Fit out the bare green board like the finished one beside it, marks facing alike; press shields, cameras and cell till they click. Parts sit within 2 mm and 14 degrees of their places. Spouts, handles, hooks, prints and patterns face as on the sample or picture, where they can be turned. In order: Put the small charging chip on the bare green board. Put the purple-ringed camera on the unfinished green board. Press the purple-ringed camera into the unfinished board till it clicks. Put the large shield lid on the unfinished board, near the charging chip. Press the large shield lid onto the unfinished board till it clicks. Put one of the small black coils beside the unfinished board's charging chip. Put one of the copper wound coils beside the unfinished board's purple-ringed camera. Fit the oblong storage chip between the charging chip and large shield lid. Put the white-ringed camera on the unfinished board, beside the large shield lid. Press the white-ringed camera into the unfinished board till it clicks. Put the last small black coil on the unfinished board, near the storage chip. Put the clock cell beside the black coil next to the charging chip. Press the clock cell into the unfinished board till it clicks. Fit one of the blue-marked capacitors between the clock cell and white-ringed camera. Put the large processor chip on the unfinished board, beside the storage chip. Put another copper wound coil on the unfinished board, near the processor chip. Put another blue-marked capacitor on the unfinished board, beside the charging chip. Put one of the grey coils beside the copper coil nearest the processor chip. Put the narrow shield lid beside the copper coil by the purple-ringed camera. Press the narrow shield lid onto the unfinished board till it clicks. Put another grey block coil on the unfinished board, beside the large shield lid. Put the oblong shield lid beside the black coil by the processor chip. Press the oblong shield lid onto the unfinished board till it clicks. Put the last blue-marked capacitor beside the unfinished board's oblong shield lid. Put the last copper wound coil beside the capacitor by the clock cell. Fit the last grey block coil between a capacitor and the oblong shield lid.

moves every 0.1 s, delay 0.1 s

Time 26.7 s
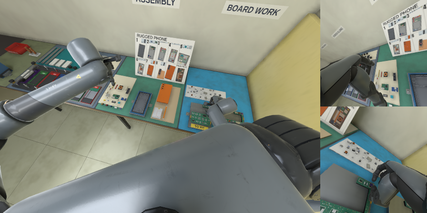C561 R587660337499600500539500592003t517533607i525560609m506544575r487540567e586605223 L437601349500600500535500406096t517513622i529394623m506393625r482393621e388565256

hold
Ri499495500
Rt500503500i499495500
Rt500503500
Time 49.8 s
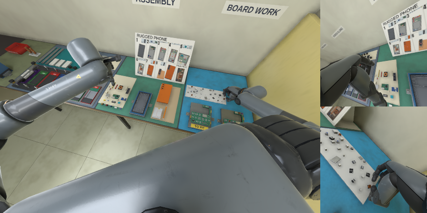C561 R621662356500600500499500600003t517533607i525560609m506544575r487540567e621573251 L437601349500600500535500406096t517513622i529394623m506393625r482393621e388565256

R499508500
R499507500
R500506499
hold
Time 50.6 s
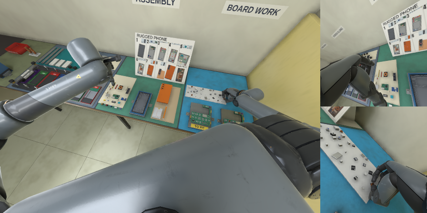C561 R621666356500600500499500600000t517536607i525557609m506544575r487540567e620576251 L437601349500600500535500406096t517513622i529394623m506393625r482393621e388565256

Rt500499500i500499500
Rt501501499i500497498m500500499r500500499
Rt501502498m500500497r500500497
R500498500t501504498i500496498
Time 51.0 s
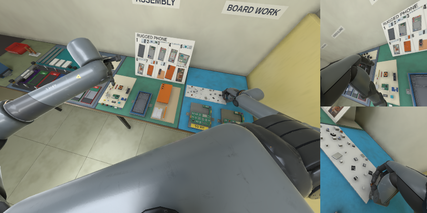C561 R621666356500600500499500600000t517536607i525555609m506544575r487540566e620576251 L437601349500600500535500406096t517513622i529394623m506393625r482393621e388565256

R500494500m500500497r500500497
R500491500m500500497r500500497
R498489499m500500497r500500497
R493486496499505500500m500500497r500500497
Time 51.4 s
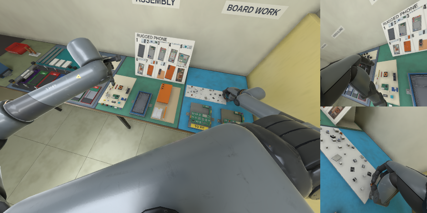C561 R621663356500600500499500600000t517536607i525555609m506544571r487540562e621575251 L437601349500600500535500406096t517513622i529394623m506393625r482393621e388565256

R485484492499511500500
R474487486500520500500m500500497r500500497
R463492480500528499500
R454496477500534499500e457550472
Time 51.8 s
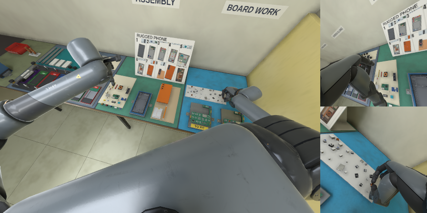C561 R612658351500600500521501598000t517536607i525555609m506544567r487540559e616581242 L437601349500600500535500406096t517513622i529394623m506393625r482393621e387565256

R450498476500537500500m500501498r500501499e453546482
R451501477500536500500e454540491
R455503479500532500500
R466503485499524500500m500500499r500502499
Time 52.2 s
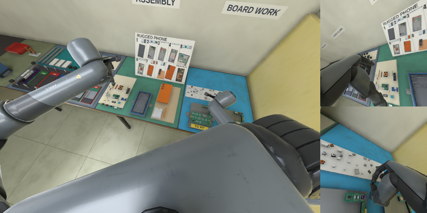C561 R592657341500600501567499574000t517536607i525555609m506545565r487541558e598601233 L437601349500600500535500406096t517513622i529394623m506393625r482393621e388565256

R477504490499515500500
R488503495499507500500
hold
hold
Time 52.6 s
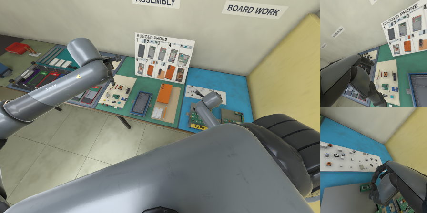C561 R583658337501600500581499559000t517536607i525555609m506545564r486543557e587608233 L438601349500600500535500406096t517513622i529394623m506393625r482393621e388565256

hold
R500503500500496501500
R500505500500494501500
R501506500500495500500
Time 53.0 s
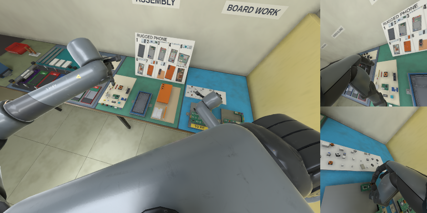C561 R583659337500600500578500562000t517536607i525555609m506545564r486543557e587608233 L437601349500600500535500406096t517513622i529394623m506393625r482393621e388565256

R500506500
R500505500500499500500
R500504500
R500503500
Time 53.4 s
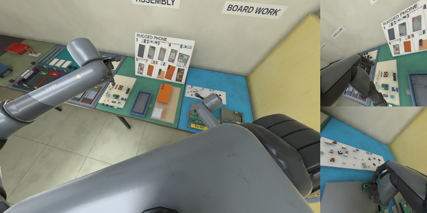C561 R583661337500600500576500565000t517536607i525555609m506545564r486543557e588607232 L437601349500600500535500406096t517513622i529394623m506393625r482393621e388565256

R500502500i500497498
Rt500501500i500499500
Rt500499500i500501500
Rt500498500i500502500
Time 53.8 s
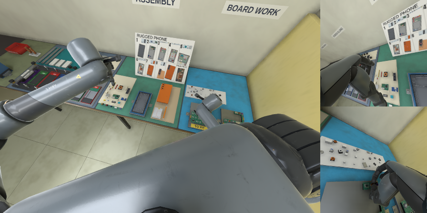C561 R583662337500600500576500565000t517536607i525555609m506545564r486543557e588608232 L437601349500600500535500406096t517513622i529394623m506393625r482393621e388565256

Rt500497500i500503500
Rt500497500i500505500m500499503r500499503
Rm500500506r500499505
Rm500499507r500499505
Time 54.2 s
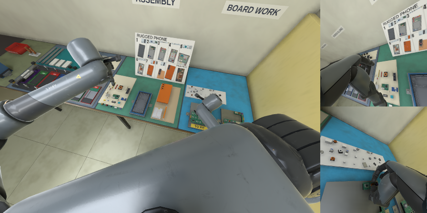C561 R583662337500600500576500565002t517533607i525558609m506544566r487542558e588607232 L437601349500600500535500406096t517513622i529394623m506393625r482393621e388565256

Rm500500506r500499505
Rm500500505r500499505
Rr500499504
hold
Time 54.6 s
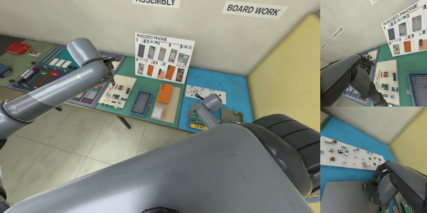C561 R583662337500600500576500565004t517532607i525560609m506544573r487541565e588607232 L437601349500600500535500406096t517513622i529394623m506393625r482393621e388565256

Rm500500501
Rr500500501
R500498500
R500496500
R500493500
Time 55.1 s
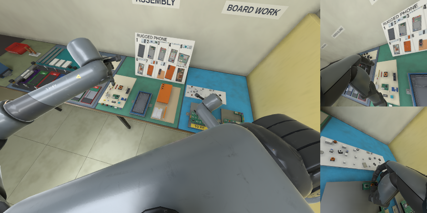C561 R583662337500600500576500565004t517532607i525560609m506544575r487541567e588607232 L437601349500600500535500406096t517513622i529394623m506393625r482393621e388565256

R501492501
R505493505500502500500
R510495511500504500500e503502512
R518498521500506500500e503505522
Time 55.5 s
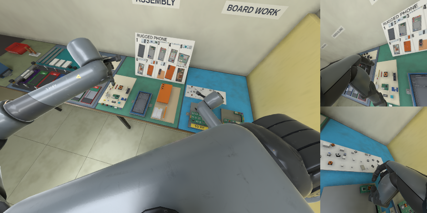C561 R585659339500600500578500563004t517532607i525560609m506544575r487541567e588608233 L437601349500600500535500406096t517513622i529394623m506393625r482393621e388565256

R526500529500509500500e501507531
R529504533500510500500
R528506532500510500500
R521506524500508500500
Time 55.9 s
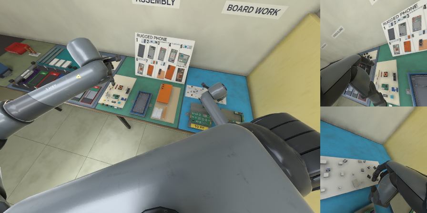C561 R596659352499600500585501552004t517532607i525560609m506544575r487541567e589610245 L437601349500600500535500406096t517513622i529394623m506393625r482393621e388565256

R514505515500505499500
R506503506
hold
R500500500501500500500
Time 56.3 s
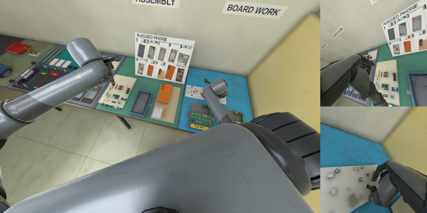C561 R601661357500600500588500547004t517532607i525560609m506544575r487541567e588611254 L437601349500600500535500406096t517513622i529394623m506393625r482393621e388565256

hold
hold
R500504499500500499500
R499507499500501498500
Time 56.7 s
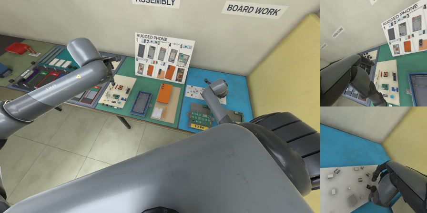C561 R601661358500600500589500547004t517532607i525560609m506544575r487541567e588611254 L437601349500600500535500406096t517513622i529394623m506393625r482393621e388565256

R499509500
R499510501500500500500
R500509500
R500507499
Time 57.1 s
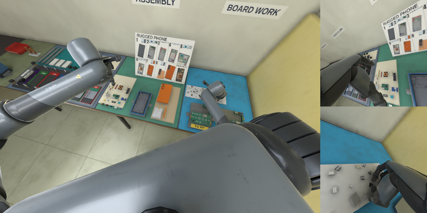C561 R601665358502600500589499546004t517532607i525560609m506544575r487541567e587612254 L437601349500600500535500406096t517513622i529394623m506393625r482393621e388565256

R500505499
Rt500503500i500497500
R500502500t500505500i499495500
R500502500
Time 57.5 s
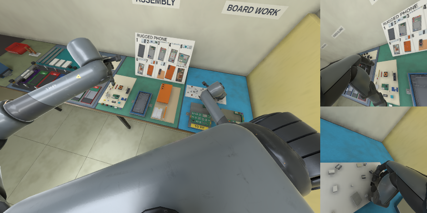C561 R601666358502600500589498546002t517533607i525559609m506544575r487541567e586612254 L437601349500600500535500406096t517513622i529394623m506393625r482393621e388565257

Ri499495500
Rt500499500i500499500
Rt501502499i500497498m500500499r500500498
Rt501503498i500496497m500500497r500500497
R499499499
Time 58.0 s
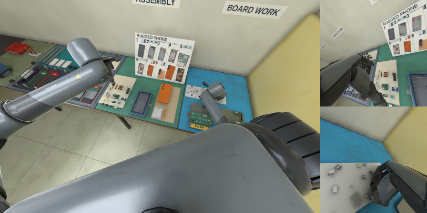C561 R601666358502600501589498546000t517535607i525557609m506544575r487541567e586612254 L437601349500600500535500406096t517513622i529394623m506393625r482393621e388565256

R499496499t501504499m500500497r500500497
R500492500m500500497r500500497
R500488500500499500500m500500497e506497499
R498485497500495500500t501504498m500500497r500500497
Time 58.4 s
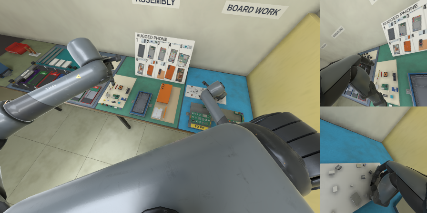C561 R601665357501600500589499546000t517535608i525557609m506544571r487541563e586612254 L437601349500600500535500406096t517513622i529394623m506393625r482393621e388565256

R495484492499488500500
R492487486500479500500m500500497r500500497
R488492481500471500500
R485495477500464500500e528473462
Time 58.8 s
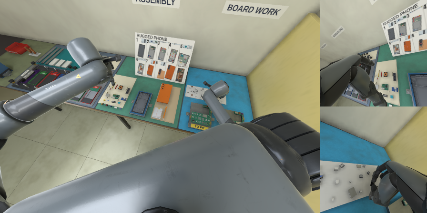C561 R599659354501600500579499561000t517535608i525557609m506544568r487541560e592609247 L437601349500600500535500406096t517513622i529394623m506393625r482393621e388565256

R483497475500460500500m500501498r500501499e532465463
R482499474500459500500e533459469
R481499474499459500500e534454478
R481499474499459501500e535448489
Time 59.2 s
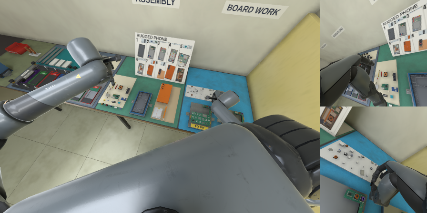C561 R592658343502600500533499594000t517535608i525557609m506545565r487541558e605594232 L437601349500600500535500406096t517513622i529394623m506393625r482393621e388565256

R481500474499459501500e536441502
R480500474500459501500e536435517
R480500474500459501500
R481501474499459501500
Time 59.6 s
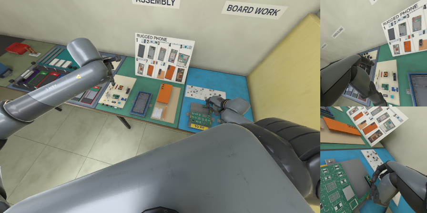C561 R584658331503600500472500596000t517535608i525557609m506545565r487542558e620570232 L437601349500600500535500406096t517513622i529394623m506393625r482393621e388565256

R480501474498459501500
R482502476499462501500
R484503478499467501500
R488503483499476501500
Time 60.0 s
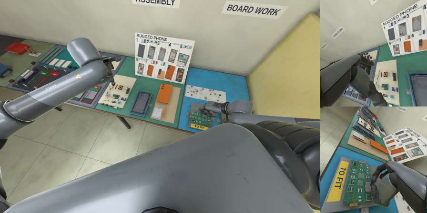C561 R576658320502600501423501563000t517535608i525557609m506545565r487542558e626543255 L437601349500600500535500406096t517513622i529394623m506393625r482393621e388565256

R493503490499484501500
R498502496
R501500499500497500500
hold
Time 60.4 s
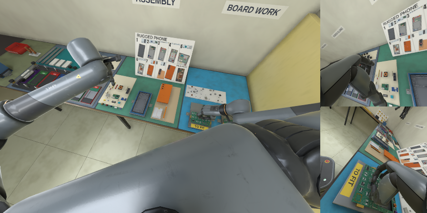C561 R573659315502600500409501541000t517535608i525557609m506545565r487542558e624536269 L437601349500600500535500406096t517513622i529394623m506393625r482393621e388565256

R500500500500500500500
hold
hold
R500502500500501500500
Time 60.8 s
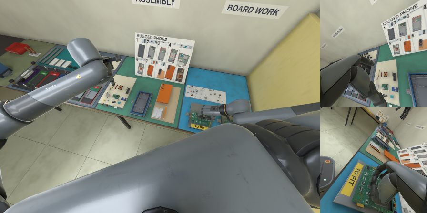C561 R573659315502600500409501540000t517535608i525557609m506545565r487542558e624536269 L437601349500600500535500406096t517513622i529394623m506393625r482393621e388565256

R500504500
R500506500500501500500
R500507500
R499505500
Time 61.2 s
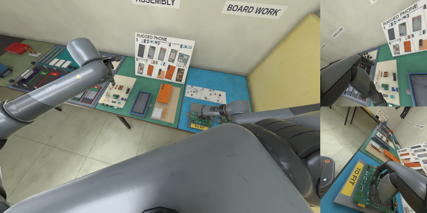C561 R573661315502600500409501542000t517535608i525557609m506545565r487542558e624538269 L437601349500600500535500406096t517513622i529394623m506393625r482393621e388565256

R499503500
R500503499
Ri500497499r500501499
R500501500t500501500i500499500r500501500
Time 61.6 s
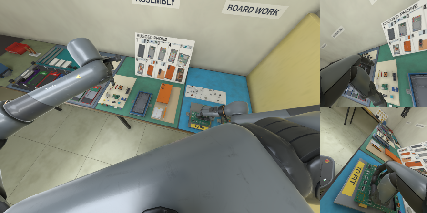C561 R573663315502600500409502542000t517535608i525557609m506545565r487542558e624540269 L437601349500600500535500406096t517513622i529394623m506393625r482393621e388565256

Rt500499500i500501500r500499500
Rt500498500i500502500r500499501
Rt500497500i500503500
hold
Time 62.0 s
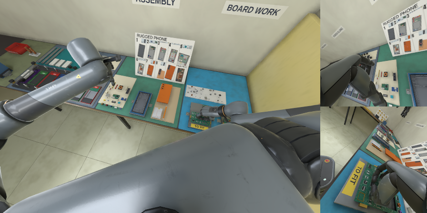C561 R573663315502600500409502542000t517535607i525557609m506545565r487541558e624540269 L437601349500600500535500406096t517513622i529394623m506393625r482393621e388565256

hold
hold
R500498499
R500495500t500499501
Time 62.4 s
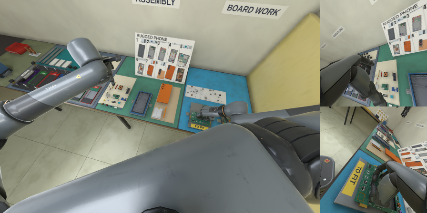C561 R573663315502600500409502542003t517532607i525559609m506545565r487541558e624540269 L437601349500600500535500406096t517513622i529394623m506393625r482393621e388565256

R501493500i500501500m500499503r500499503
R501492500t500501500m500499506r500499505
R500492500t500501500m500499507r500499506
R500491500m500500506r500500505
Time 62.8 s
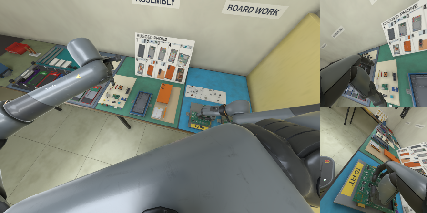C561 R573660315502600500409502542004t517532608i525560609m506544569r487540562e624537269 L437601349500600500535500406096t517513622i529394623m506393625r482393621e388565256

R500490501m500500504r500500504
R501490502m500500503e500495495
R499488506501500501500e503503486
R500489505
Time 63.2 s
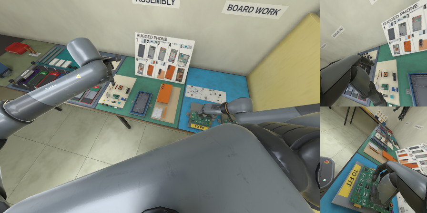C561 R573655315501600500409501542003t517532608i525560609m506544574r487540566e624534268 L438601349500600500535500406096t517513622i529394623m506393625r482393621e388565256

R502491501499500500500
R502491500
R503491500
R502492501
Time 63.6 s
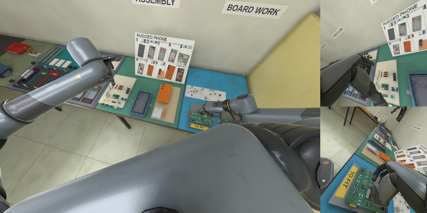C561 R573651317501600500409501542003t517532608i525560609m506544575r487540566e626537259 L437601349500600500535500406096t517513622i529394623m506393625r482393621e388565256

R502492502500500499500
R501491502
R501490502
R504486512e500509492
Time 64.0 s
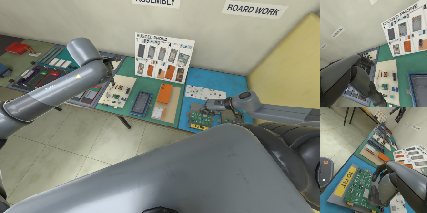C561 R574647318502600501409501542003t517532608i525560609m506544575r487540566e626541252 L437601349500600500535500406096t517513622i529394623m506393625r482393621e388565256

R508479527e500511499
R511480540e500517510
R512490546499499500500e499520523 Le500502499
R511497546e498516530
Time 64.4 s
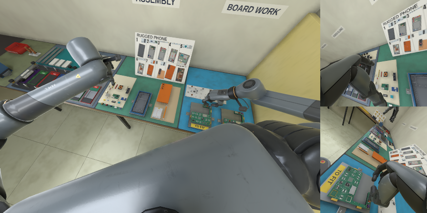C561 R578639331501600500409501542003t517532608i525560609m506544575r487540566e627546251 L437601349500600500535500406096t517513622i529394623m506393625r482393621e388565257

R510500542
R508500533
R505499522
R502500511
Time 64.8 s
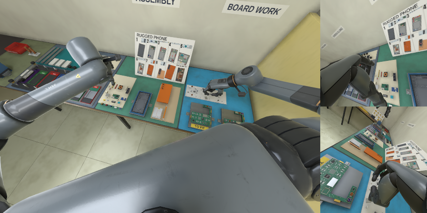C561 R582639347502600500409502541003t517533608i525560609m506544575r487540566e625551264 L437601349500600500535500406096t517513622i529394623m506393625r482393621e388565256

hold
hold
hold
R499500501
R496498504503501502500
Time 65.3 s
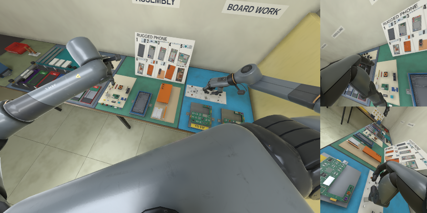C561 R582639349502600500409502542003t517532608i525560609m506544575r487540566e625552266 L437601349500600500535500406096t517513622i529394623m506393625r482393621e388565256

R490494510507502504500e500506496
R483490515510503506500e500507494
R478485521514505508500e500510493
R476479526518507510500e499515492
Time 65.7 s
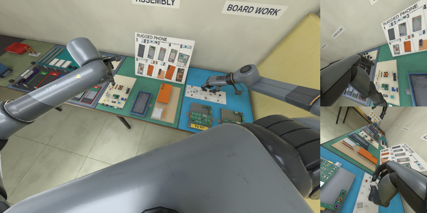C561 R577637354496600509410493544003t517533608i525560609m506544575r487540566e625555265 L437601349500600500535500406096t517513622i529394623m506393625r482393621e388565256

R476473530520510510500e499516488
R480467532521514510500e498519487
R486463532521517510500e497522485
R494462530520521509500e495526484
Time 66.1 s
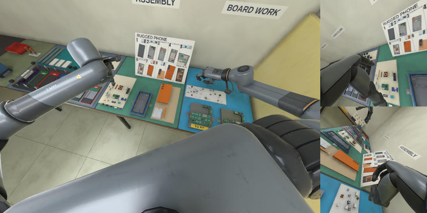C561 R567625367485591538421466551003t517533608i525560609m506544575r487540566e624562261 L437601349500600500535500406096t517513622i529394623m506393625r482393621e388565256

R503463525516524508500
R511468518511526506500e491528483
R517475510506526504500e489529483
R520486500500525503500e487529483
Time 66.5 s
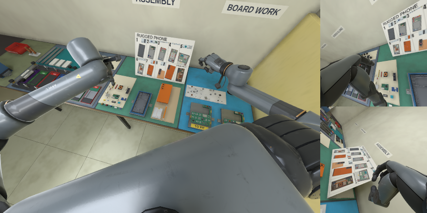C561 R567609379493578562446445563003t517533608i525560609m506544575r487540566e622572255 L437601349500600500535500406096t517513622i529394623m506393625r482393621e388565256

R522496492494525503500e486528483
R525506485488524505500e484528484
R526517479484523507500e481529485
R522524474481521508500e480527486
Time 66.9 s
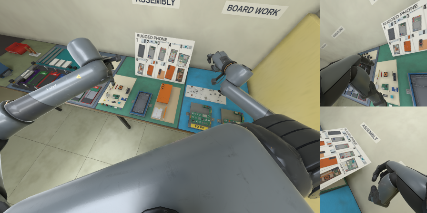C561 R577607376509583554476449583003t517533608i525560609m506544575r487540566e616584248 L437601349500600500535500406096t517513622i529394623m506393625r482393621e388565256

R516526471480518508500e480524489
R509526469480514508500e481521490
R503523469481510507500e483518492
R498519471483507507500e485515494
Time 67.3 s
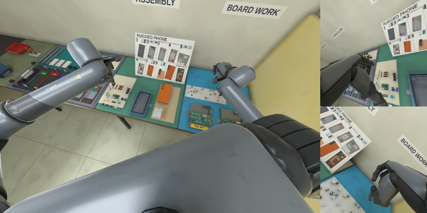C561 R584619363509596525505474597003t517533608i525560609m506544575r487540566e608594242 L437601349500600500535500406096t517513622i529394623m506393625r482393621e388566256

R496515475486504506500e487512495
R496511481489502504500e490508497
R497507487492502503500e494505499
R498503493e497503500
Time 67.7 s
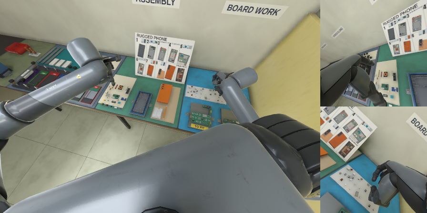C561 R583626351501600504513496599003t517533608i525560609m506544575r487540566e602600239 L437601349500600500535500406096t517513622i529394623m506393625r482393621e388565256

Re499501500
R500500499499500500500
R500500500
hold
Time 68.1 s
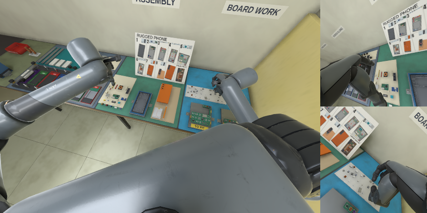C561 R582627349500600500514500599003t517533608i525560609m506544575r487540566e601600239 L437601349500600500535500406096t517513622i529394623m506393625r482393621e388565256

R499502501
R497508505500499500500
R493516511
R488527519
